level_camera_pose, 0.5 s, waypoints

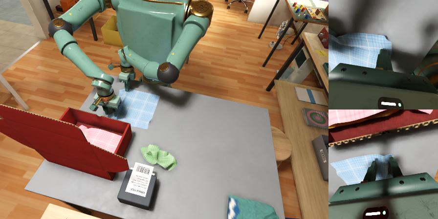R -219 736 543, 0 100 0, -97 0 23, 36. L -168 765 741, -6 98 -20, 23 21 95, 0. Base. Camera 784, 5 79 62, 100 -6 0
R445684386500600500403500523036 L458691435494598480523521595000 B500500500

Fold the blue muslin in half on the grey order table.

R443681388500600499400500508036 L465685428496599485523515596015
